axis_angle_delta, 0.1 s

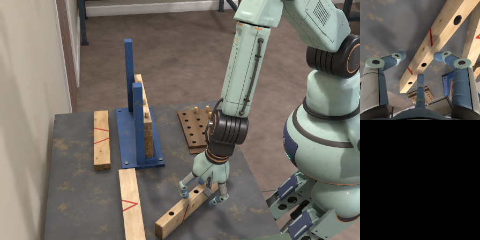R 344 234 59, 21 -18 -96, 74 -62 27, 65, tips 0 -42 147, 34 22 146, -34 22 146. Base. Camera 422 1109 876, -2 -83 -56, -100 2 1

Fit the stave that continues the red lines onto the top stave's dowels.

position: 0.7 -0.6 0.7; rotation: 0.61 0.79 0.02 6.5; gripper: 6.7; thumb: 0.0 0.0 0.0; index: 0.2 0.0 0.1; middle: -0.2 0.0 0.1
base: 0.0 0.0 0.0
